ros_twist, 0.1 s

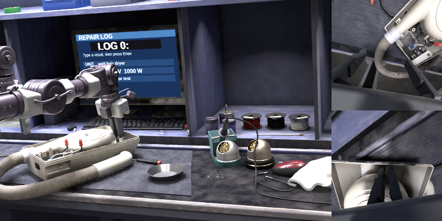R 754 -321 978, 15 -4 -99, -28 -96 0, 11. L 508 -79 1078, 0 0 -100, 0 -100 0, 104. Camera -829 -1184 1507, 89 38 -24, 37 -92 -10

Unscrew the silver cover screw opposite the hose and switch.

right_twist: {linear: {x: 0.000, y: -0.016, z: 0.006}, angular: {x: -0.02, y: -0.07, z: -1.39}}
right_gripper: {position: 0.011}
left_twist: {linear: {x: 0.000, y: 0.000, z: 0.000}, angular: {x: 0.00, y: 0.00, z: 0.00}}
left_gripper: {position: 0.104}
